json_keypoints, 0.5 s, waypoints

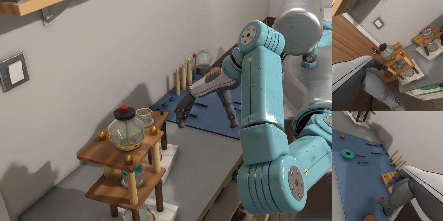R 166 -699 143, 1 0 -100, 99 16 1, 18, tips 15 24 125, 15 70 126, 7 44 74. L 341 269 401, 0 0 -100, -100 0 0, 96, tips 15 12 123, 21 -106 124, 4 -106 125. Base. Camera 280 1045 878, 17 -85 -50, -98 -17 -6
{"right": {"points": [164.9, -699.2, 263.1, 147.3, -701.6, 143.0, 184.4, -695.7, 143.3], "thumb": [15.3, 24.3, 124.6], "index": [15.2, 69.7, 125.7], "middle": [6.5, 44.0, 74.3]}, "left": {"points": [340.9, 269.2, 521.2, 282.7, 268.7, 401.3, 398.7, 268.9, 401.1], "thumb": [15.2, 12.0, 123.1], "index": [21.2, -105.7, 124.2], "middle": [4.1, -106.2, 125.3]}, "base": [0.0, 0.0, 0.000]}

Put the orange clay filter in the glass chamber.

{"right": {"points": [129.7, -752.6, 228.7, 111.3, -755.8, 108.7, 148.4, -749.9, 108.8], "thumb": [15.1, 24.0, 124.8], "index": [15.0, 69.1, 125.5], "middle": [6.4, 43.2, 75.1]}, "left": {"points": [340.4, 268.9, 520.6, 282.7, 269.2, 400.4, 398.7, 269.0, 400.7]}, "base": [-0.2, -0.3, 0.000]}
